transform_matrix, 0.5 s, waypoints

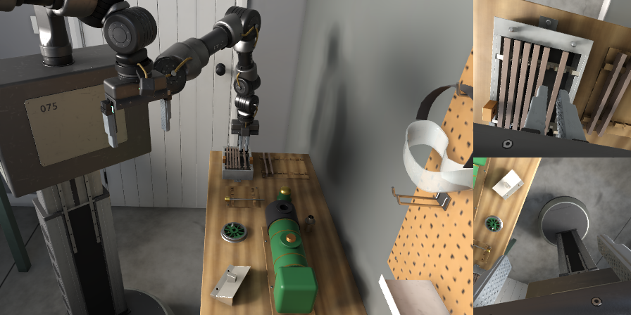R 311 58 494, 0 0 -100, 0 -100 0, 110. L -22 680 79, 0 0 -100, 63 77 0, 13. Base. Camera 944 -251 875, -62 57 -53, 65 76 6
right matrix: 1.000 -0.001 0.000 0.311 -0.001 -1.000 0.000 0.058 0.000 0.000 -1.000 0.494; gripper: 0.110
left matrix: -0.775 0.632 0.001 -0.022 0.632 0.775 0.003 0.680 0.001 0.003 -1.000 0.079; gripper: 0.013
base: 0.000 0.000 0.000

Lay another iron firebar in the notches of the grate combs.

right matrix: 1.000 -0.002 0.000 0.312 -0.002 -1.000 0.000 0.059 0.000 0.000 -1.000 0.494
left matrix: -0.774 0.633 0.003 0.043 0.633 0.774 0.000 0.772 -0.002 0.002 -1.000 0.063
base: 0.000 0.000 -0.001
